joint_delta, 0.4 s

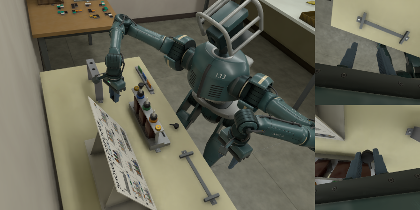R joints 124 60 -119 110 -75 86 50, 424 -292 156, 1 -1 -100, -9 -100 0, 25. L joints 118 63 -96 109 109 -103 31, 400 290 232, 0 -1 -100, -30 -95 0, 44. Torso joints 293. Base. Camera 1009 407 995, -58 -43 -69, -67 74 9

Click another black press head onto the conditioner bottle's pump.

R563426545586594517790476 L500501500500500500499500 B500500500
